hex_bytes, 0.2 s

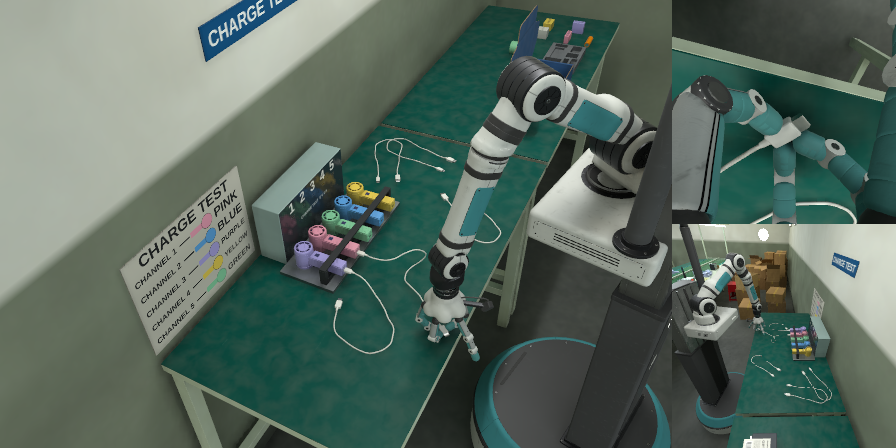R 179 1209 973, -1 100 0, -93 -1 -36, 15, tips 0 -16 132, 101 -33 139, 9 13 133, -9 13 132, -103 -33 138. Base. Camera 1218, -5 65 76, 100 7 0

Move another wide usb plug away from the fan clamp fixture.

80180376B800800800FF58008008007D480A8148008008008008008007EC7F77EF800800800
